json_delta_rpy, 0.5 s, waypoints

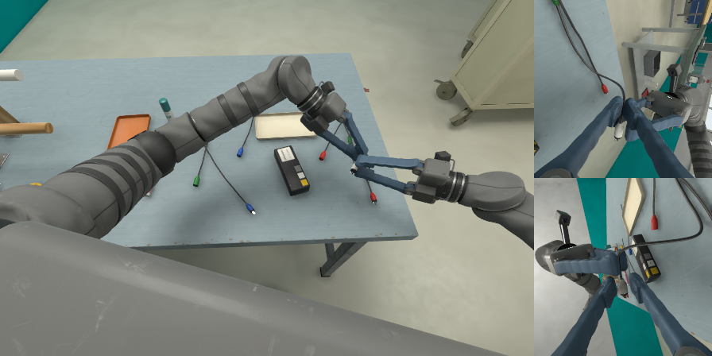R 466 -117 126, 22 94 -25, -5 -25 -97, 22. L 504 -107 127, -18 -79 -59, -16 -56 81, 2. Camera 86 17 612, 51 13 -85, 25 -97 0

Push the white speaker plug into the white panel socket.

{"right": {"position": {"x": 3.2, "y": 15.5, "z": -3.2}, "rotation": {"roll": -2.1, "pitch": 0.1, "yaw": -1.7}}, "left": {"position": {"x": 0.1, "y": 0.0, "z": 0.0}, "grip": 0.00}}
